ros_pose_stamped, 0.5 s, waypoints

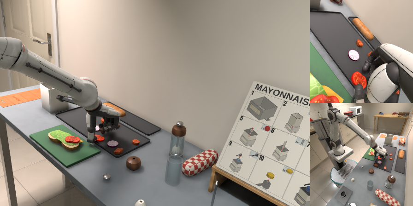R 634 216 11, 0 0 -100, 84 54 0, 27, tips 23 33 155, 23 100 157, 9 61 106, -14 57 94, -30 56 85. Base. Camera 176 -710 632, 57 72 -40, 80 -59 8
pose: {position: {x: 0.6345, y: 0.2162, z: 0.0111}, orientation: {x: -0.478, y: -0.879, z: 0.000, w: 0.001}}
gripper: {position: 0.0270}
thumb: {thumb_x: 0.0233, thumb_y: 0.0327, thumb_z: 0.1547}
index: {index_x: 0.0233, index_y: 0.1005, index_z: 0.1567}
middle: {middle_x: 0.0090, middle_y: 0.0615, middle_z: 0.1057}
ring: {ring_x: -0.0137, ring_y: 0.0569, ring_z: 0.0937}
little: {little_x: -0.0304, little_y: 0.0555, little_z: 0.0848}
base: {forward: 0.0000, left: 0.0000, turn_left: 0.000}

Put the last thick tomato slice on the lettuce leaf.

pose: {position: {x: 0.6518, y: 0.2272, z: 0.0039}, orientation: {x: -0.478, y: -0.878, z: -0.001, w: 0.000}}
gripper: {position: 0.0272}
thumb: {thumb_x: 0.0232, thumb_y: 0.0324, thumb_z: 0.1548}
index: {index_x: 0.0230, index_y: 0.1005, index_z: 0.1566}
middle: {middle_x: 0.0089, middle_y: 0.0615, middle_z: 0.1059}
ring: {ring_x: -0.0137, ring_y: 0.0569, ring_z: 0.0938}
little: {little_x: -0.0302, little_y: 0.0556, little_z: 0.0849}
base: {forward: 0.0000, left: 0.0001, turn_left: 0.000}
